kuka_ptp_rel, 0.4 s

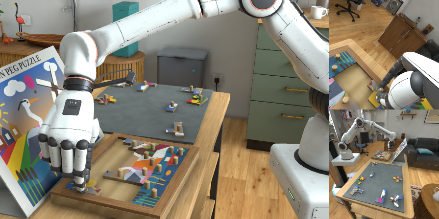R joints -4 37 77 20 76 -119, 689 185 816, 0 0 -100, 11 99 0, 4, tips 22 47 177, 23 82 178, 9 62 96, -14 59 85, -30 57 77. Torso joints 364. Base. Camera 555 983 1301, -5 -93 -37, -100 4 3

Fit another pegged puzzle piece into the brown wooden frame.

PTP_REL {A1 0.03, A2 -0.10, A3 -0.06, A4 -0.11, A5 0.17, A6 0.03}
GRIP(2.3)
